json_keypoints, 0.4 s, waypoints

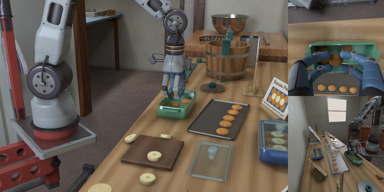R 633 -295 51, 1 0 -100, 84 55 1, 20, tips 18 -19 130, 18 17 130, -18 16 130, -18 -16 130. Base. Camera -67 -1044 422, 57 75 -34, 79 -61 -1
{"arm": {"points": [631.5, -294.7, 171.1, 615.9, -306.1, 51.0, 649.3, -284.3, 51.2], "thumb": [18.4, -18.7, 130.3], "index": [18.4, 17.2, 130.4], "middle": [-18.4, 15.8, 130.5], "ring": [-18.4, -16.3, 130.3]}, "base": [0.0, 0.0, 0.000]}

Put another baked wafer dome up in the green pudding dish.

{"arm": {"points": [627.5, -293.3, 167.3, 612.3, -303.8, 47.3, 643.9, -283.2, 47.4], "thumb": [18.4, -18.0, 129.9], "index": [18.4, 15.4, 129.7], "middle": [-18.4, 14.4, 129.9], "ring": [-18.4, -14.4, 129.2]}, "base": [-0.5, -0.3, 0.000]}
